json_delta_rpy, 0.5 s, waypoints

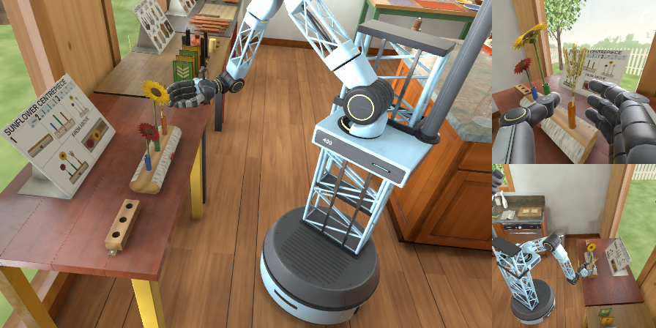R 387 -641 198, 97 -22 -9, -23 -97 -7, 47, tips 0 -36 176, 30 34 178, 0 34 178, -30 34 178. Base. Camera 1142 337 881, -61 -48 -63, -66 75 7

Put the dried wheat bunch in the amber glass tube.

{"arm": {"position": {"x": -72.3, "y": 18.7, "z": 4.8}, "rotation": {"roll": 0.1, "pitch": -0.5, "yaw": 0.4}, "thumb": {"thumb_x": 0.0, "thumb_y": -0.2, "thumb_z": 0.0}, "index": {"index_x": 0.0, "index_y": 0.1, "index_z": -0.1}, "middle": {"middle_x": 0.0, "middle_y": 0.1, "middle_z": -0.1}, "ring": {"ring_x": 0.0, "ring_y": 0.1, "ring_z": -0.1}}, "base": {"forward": 0.1, "left": 0.0, "turn_left": 0.0}}
